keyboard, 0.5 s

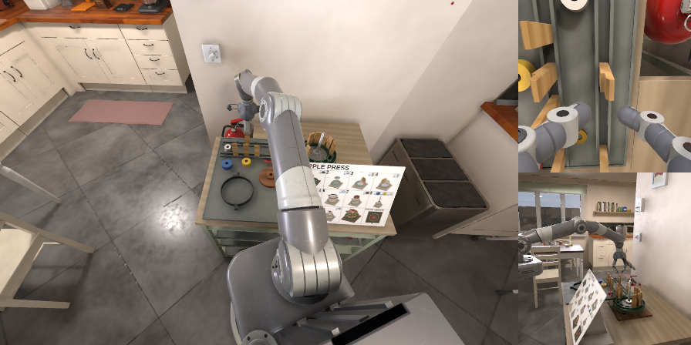R -55 755 838, 1 100 6, 10 -6 99, 26, tips 0 -26 176, 30 123 158, 0 24 178, -30 125 157. Base. Camera 907, 0 81 58, 100 0 0

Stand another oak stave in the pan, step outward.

> a12 f9 w6 q2
